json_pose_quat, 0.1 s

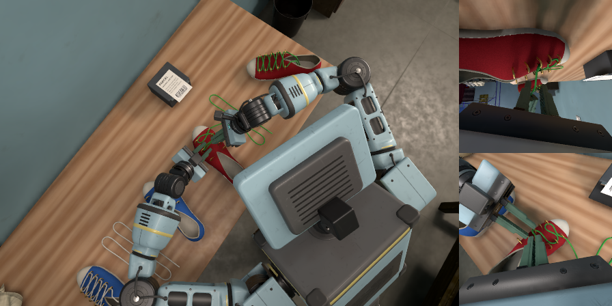R 532 54 135, 23 59 -77, 88 -47 -10, 3. L 534 97 114, 21 -78 -59, 97 8 24, 18. Base. Camera 321 182 1175, 14 -13 -98, -64 -77 1
{"right": {"position": [0.532, 0.054, 0.135], "rotation": [0.212, -0.815, -0.468, -0.266], "gripper": 0.003}, "left": {"position": [0.534, 0.097, 0.114], "rotation": [0.398, 0.640, 0.619, -0.219], "gripper": 0.018}, "base": [0.000, 0.000, 0.000]}

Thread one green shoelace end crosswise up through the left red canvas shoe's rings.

{"right": {"gripper": 0.000}, "left": {"position": [0.534, 0.096, 0.113], "rotation": [0.399, 0.638, 0.622, -0.217], "gripper": 0.014}}
